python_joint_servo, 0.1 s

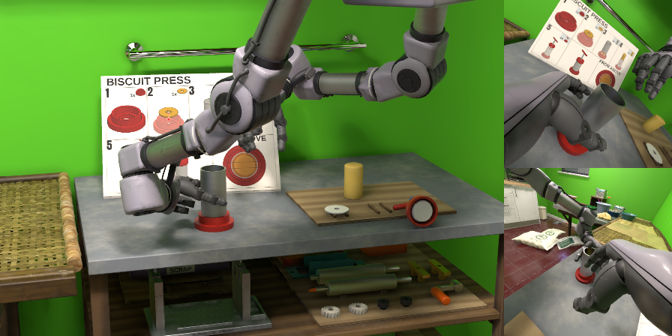R joints 10 19 74 -111 91 116, 404 -177 913, -33 30 -89, 44 89 14, 63, tips 15 8 124, 24 85 125, 5 86 125, -11 41 65, -27 38 59. L joints 23 -6 43 74 -70 -32, 454 -41 828, -44 -82 -36, -88 47 0, 89, tips 15 4 124, 25 -97 126, 5 -102 125, -11 -40 65, -27 -38 59. Torso joints 570. Base. Camera -571 1296 1349, 55 -79 -27, -83 -56 -1
right.servo_j([0.170, 0.333, 1.290, -1.931, 1.584, 2.021])
right.gripper.move(0.063)
right.move_thumb(0.015, 0.008, 0.124)
right.move_index(0.024, 0.085, 0.125)
right.move_middle(0.005, 0.086, 0.125)
right.move_ring(-0.011, 0.041, 0.065)
right.move_little(-0.027, 0.038, 0.059)
left.servo_j([0.404, -0.106, 0.758, 1.290, -1.215, -0.558])
left.gripper.move(0.089)
left.move_thumb(0.015, 0.004, 0.124)
left.move_index(0.025, -0.097, 0.126)
left.move_middle(0.005, -0.102, 0.125)
left.move_ring(-0.011, -0.040, 0.065)
left.move_little(-0.027, -0.038, 0.059)
torso.move(0.570)
base.move(0.000, 0.000, 0.000)

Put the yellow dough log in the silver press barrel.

right.servo_j([0.168, 0.428, 1.151, -1.795, 1.627, 1.974])
right.move_thumb(0.014, 0.007, 0.124)
right.move_ring(-0.012, 0.041, 0.065)
left.servo_j([0.379, -0.080, 0.739, 1.460, -1.215, -0.554])
left.gripper.move(0.087)
left.move_index(0.025, -0.097, 0.125)
left.move_middle(0.005, -0.100, 0.125)
left.move_ring(-0.011, -0.040, 0.066)
